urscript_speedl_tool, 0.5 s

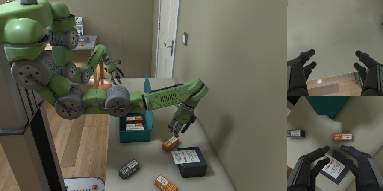R 171 636 767, -17 97 17, 72 0 70, 26, tips 18 -21 147, 18 21 147, -18 21 147, -18 -21 147. L -166 699 1421, 50 86 -4, -8 0 -100, 104, tips 18 61 147, 18 -60 147, -18 -60 146, -18 60 147. Base. Camera 1604, 1 50 86, 100 -2 0

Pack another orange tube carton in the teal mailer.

speedl(in_tool([0.019, 0.026, 0.038, 0.00, 0.00, 0.00]), a=5) # right
rq_move(175) # right
set_thumb([0.000, -0.019, 0.000]) # right
set_index([0.000, 0.017, 0.000]) # right
set_middle([0.000, 0.018, 0.000]) # right
set_ring([0.000, -0.019, 0.001]) # right
speedl(in_tool([-0.001, 0.000, -0.001, 0.00, 0.00, 0.00]), a=5) # left
rq_move(43) # left
set_thumb([0.000, 0.000, 0.000]) # left
set_index([0.000, 0.000, 0.000]) # left
set_middle([0.000, 0.000, 0.000]) # left
set_ring([0.000, 0.000, 0.000]) # left
set_base([0.000, 0.000, 0.000])
